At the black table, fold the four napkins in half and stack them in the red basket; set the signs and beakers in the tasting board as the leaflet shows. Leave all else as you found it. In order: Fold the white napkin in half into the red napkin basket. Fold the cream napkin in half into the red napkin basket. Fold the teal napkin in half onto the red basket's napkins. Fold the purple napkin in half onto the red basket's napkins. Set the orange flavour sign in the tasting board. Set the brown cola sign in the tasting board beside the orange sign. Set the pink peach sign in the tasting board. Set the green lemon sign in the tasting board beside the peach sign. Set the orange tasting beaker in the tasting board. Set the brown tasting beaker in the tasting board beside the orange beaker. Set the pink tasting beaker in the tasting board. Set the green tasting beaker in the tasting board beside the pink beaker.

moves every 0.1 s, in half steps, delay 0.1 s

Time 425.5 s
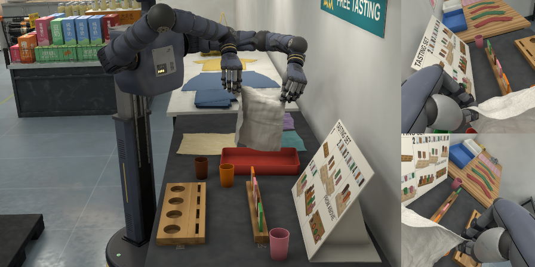C520 R532614672501598482511482402000t514540625i522549625m504549627r488547621l472549609e469546658 L574623670463592488487508599000t514463625i520451625m504454625r487453621l473451609e569588776

R496512505 L500494500496522478500
R496512505501496502500 L500494500494522476500
R496512505501496502500 L500494500494522476500
R496510505502498503500 L498494501494522479500
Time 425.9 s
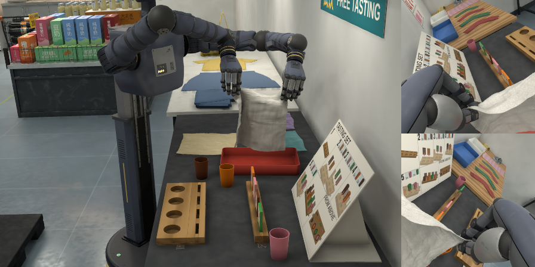C520 R532617673501599484514484402000t514540625i522548625m504549627r488547621l472549609e469547657 L575622670477597489506512599000t514463625i520451625m504454625r487453621l473451609e569588775

R498510504502498503500 L498494501494524479500
R498510504 L500496500496522478500
R498508504503498500500 L499496498495518481500
R498506501503498500500 L497496500496514485500
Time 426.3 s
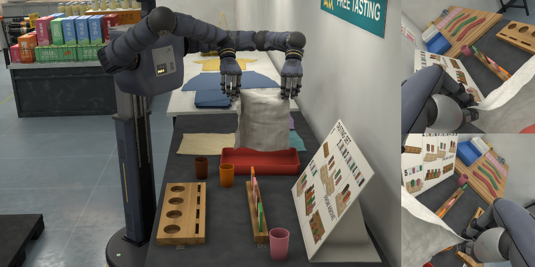C520 R531619674499599485515486402000t514540625i522548625m504549627r488547621l472549609e470548656 L576621670491599488525514596000t514463625i520451625m504454625r487453621l473451609e569588774

R498504501501498502500 L498498501497510490500
R498504501 L501500502498506494500
L501500502
hold
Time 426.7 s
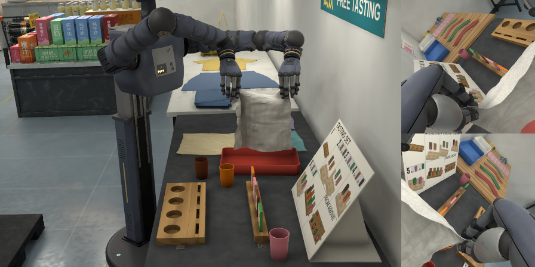C520 R531620674499599487517487402000t514540625i522548625m504549627r488547621l472549609e470549656 L576620670498599486534514593000t514463625i520451625m504454625r487453621l473451609e569588774

hold
hold
hold
hold
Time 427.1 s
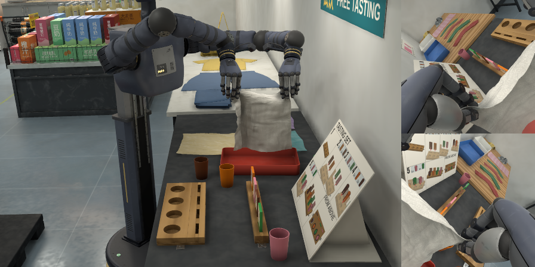C520 R531620674499599487517487402000t514540625i522548625m504549627r488547621l472549609e470549656 L576620670498599486534514593000t514463625i520451625m504454625r487453621l473451609e569588774

hold
hold
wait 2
R498500501502500499500 L500500500502500499500
R497500500504502499500 L502500499504498499500
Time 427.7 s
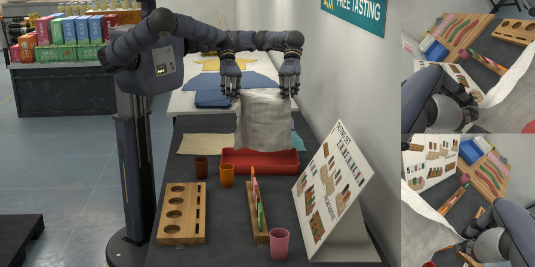C520 R531620674499599487517487402000t514540625i522548625m504549627r488547621l472549609e470549656 L576620670498599486534514593000t514463625i520451625m504454625r487453621l473451609e569588774

R496500498507504499500 L502498499507496499500
R496500498507506499500 L503498498510494500500
R494500499509506498500 L503498498510492500500
R494498499509508498500 L503500498509494498500
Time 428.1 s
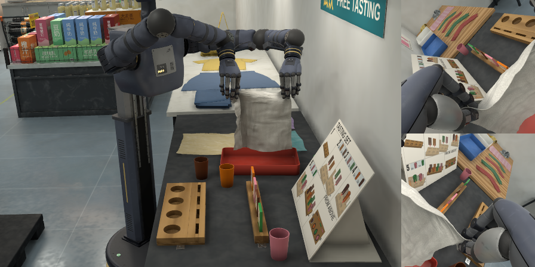C520 R530620674499600491513492401000t514540625i522549625m504549627r488547621l472549609e469549654 L576620670499600492530508595000t514463625i520451625m504454625r487453621l473451609e569586772

R494498499509508498500e494496492 L504500499509494498500
R496500498510506500500 L504500499509494498500
R497500500507504499500 L502498499507494499500
R497500500506504501500 L502500499506496501500
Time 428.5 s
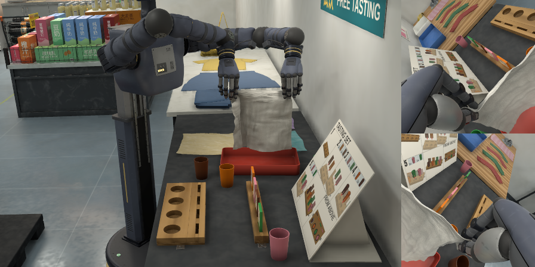C520 R529620674500600498508498400000t514540625i522549625m504549627r488547621l472549609e467549652 L577620670500600498526502597000t514463625i520451625m504454625r487453621l473451609e568583770

hold
hold
hold
hold
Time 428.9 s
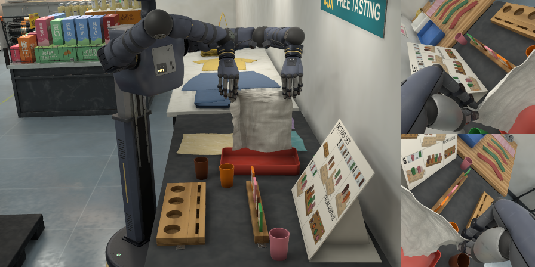C520 R529620674499600500507500400000t514540625i522549625m504549627r488547621l472549609e467550652 L578620670500600500525500597000t514463625i520451625m504454625r487453621l473451609e567583769

hold
hold
hold
hold
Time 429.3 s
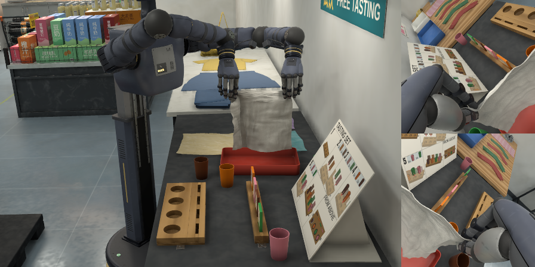C520 R529620674499600500507500400000t514540625i522549625m504549627r488547621l472549609e467550652 L578620670500600500525500597000t514463625i520451625m504454625r487453621l473451609e567583769

hold
R500500503500500497500 L500500503
R499500506 L499500506
R500500510 L500500510
R501500517 L502500516
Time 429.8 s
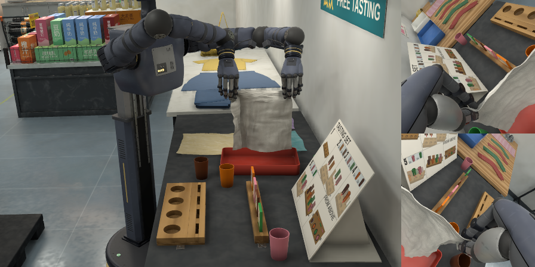C520 R529620675501600500507500400000t514540625i522549625m504549627r488547621l472549609e467550652 L578620671500600500525500597000t514463625i520451625m504454625r487453621l473451609e568583769

R503502523 L503502523
R502504529 L502504529502498499500
R502504529 L502504529
R501506527 L501504527500500500500
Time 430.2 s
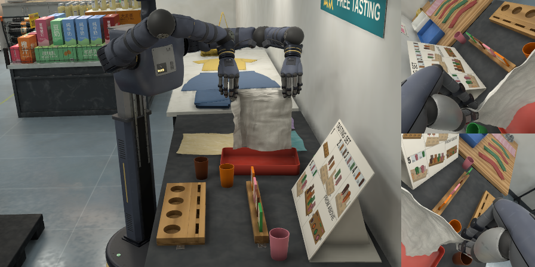C520 R530621679501600500507500400000t514540625i522549625m504549627r488547621l472549609e469550654 L578621675500600500524500597000t514463625i520451625m504454625r487453621l473451609e569583774

R501508527 L501506527
R502508526 L504510528e505498526
R504508528 L504510528
R502512526 L502510526
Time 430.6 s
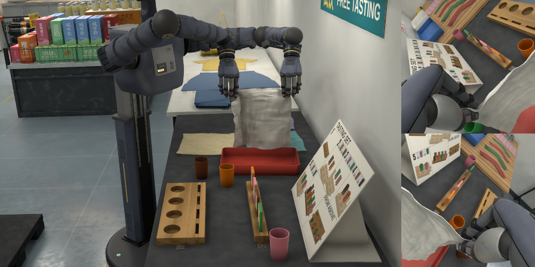C520 R530622685501600500507500400000t514540625i522549625m504549627r488547621l472549609e473550657 L579622681500600500524500597000t514463625i520451625m504454625r487453621l473451609e570584780

R501514527 L502514526
R501514524 L501514524
R502516522 L502516522
R502520522 L500518520
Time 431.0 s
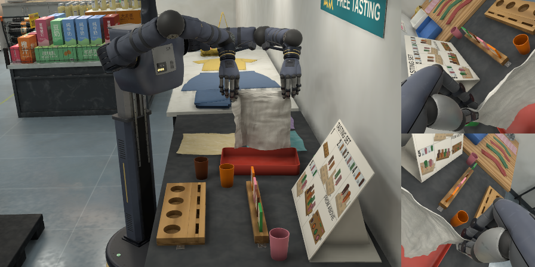C520 R531625691501600500507500400000t514540625i522549625m504549627r488547621l472549609e477552661 L579625687500600500524500597000t514463625i520451625m504454625r487453621l473451609e571585786

R502522519 L502522519
R499522516e512524506 L502524516
R500524513e511530501 L501526514
R500526513e513534500 L499526511
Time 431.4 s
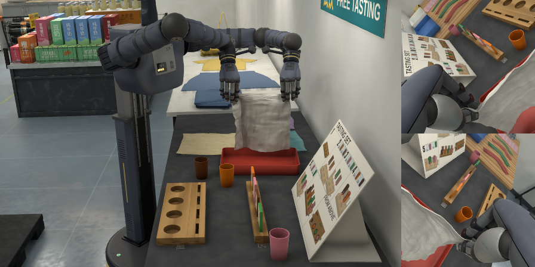C520 R531629695501600500507500400000t514540625i522549625m504549627r488547621l472549609e480555663 L580629691500600500524500597000t514463625i520451625m504454625r487453621l473451609e571587790

R501526507e513534497 L501526507e501504512
R499528506e510530497 L501528507
R500528503e509532495 L500528503
R499530498e505534491 L499528498
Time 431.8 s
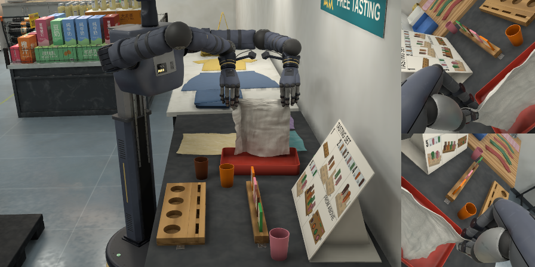C520 R532635697501600500507500400000t514540625i522549625m504549627r488547621l472549609e483562663 L580635693500600500524500597000t514463625i520451625m504454625r487453621l473451609e571589792

R499528493e503538488 L499528493
R499526488e500532487 L500528490
R499524486 L499524486
R498522481 L498520481
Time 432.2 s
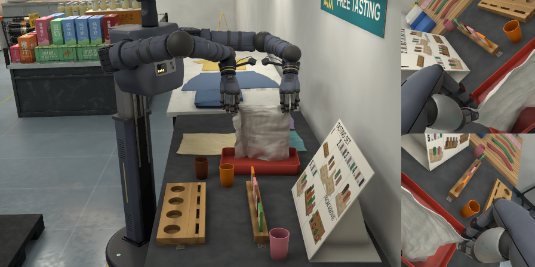C520 R532641696501600500507500400000t514540625i522549625m504549627r488547621l472549609e483570660 L580641691500600500524500597000t514463625i520451625m504454625r487453621l473451609e571592791

R497518480 L498518478
R497516477 L497516477
R497518477 L497518477
R498520478 L498520478
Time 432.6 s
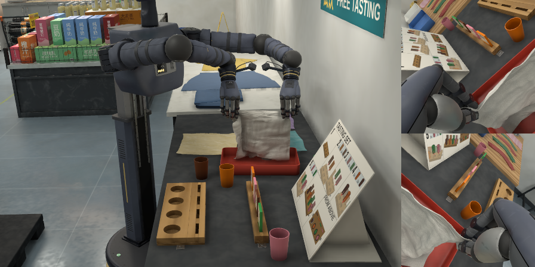C520 R531646691501600500507500400000t514540625i522549625m504549627r488547621l472549609e482572657 L579646687500600500524500597000t514463625i520451625m504454625r487453621l473451609e571594787

R498520478 L500522480
R498520481 L498520481
R498520481 L498520481
R498520481 L498520481
